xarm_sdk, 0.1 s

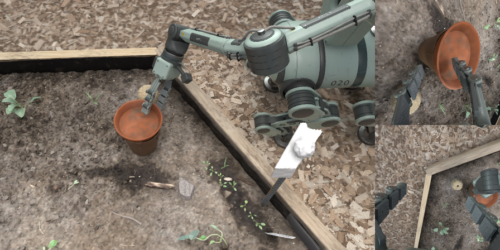R 611 -58 419, 0 0 -100, 0 100 0, 116. L 675 209 134, 39 47 -80, 51 61 61, 62. Camera 594 898 1105, -2 -54 -84, -100 4 0
right.set_servo_cartesian([610.6, -58.1, 418.5, 180.0, 0.1, -180.0])
right.set_gripper_position(850)
left.set_servo_cartesian([675.0, 209.1, 134.4, 142.7, -0.1, 140.1])
left.set_gripper_position(454)

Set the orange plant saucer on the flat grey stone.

right.set_servo_cartesian([610.7, -58.1, 418.6, 180.0, 0.1, -180.0])
left.set_servo_cartesian([675.0, 208.2, 134.6, 142.7, 0.0, 140.0])
left.set_gripper_position(233)
